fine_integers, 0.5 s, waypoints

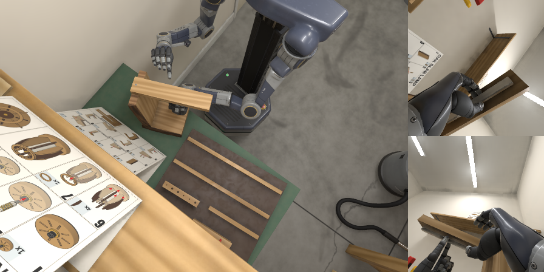R 470 -85 1182, 62 79 0, 0 0 100, 54, tips 15 12 124, 21 82 126, 4 81 126, -13 82 122, -28 84 109. L 511 26 1159, 1 2 100, -86 -51 2, 16, tips 16 -31 125, 24 -62 126, 6 -62 125, -11 -43 56, -22 -42 51. Base. Camera 714 353 2103, -17 -17 -97, -71 71 0
46989,-8519,118175,6369,18355,18383,5420,1465,1224,12449,2080,8152,12566,431,8136,12559,-1266,8232,12172,-2756,8371,10903,51078,2637,115866,1,323,21020,1637,1591,-3077,12491,2379,-6197,12570,614,-6232,12537,-1059,-4269,5596,-2223,-4233,5095,0,0,0

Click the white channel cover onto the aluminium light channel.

45716,-10074,118175,6483,18352,18376,5393,1468,1234,12450,2084,8132,12565,434,8122,12558,-1268,8271,12167,-2763,8387,10901,50936,2779,114466,-7,331,21019,3149,1580,-2289,12487,2373,-7035,12566,615,-6971,12532,-957,-4060,6351,-2137,-3966,5589,12,-1,3
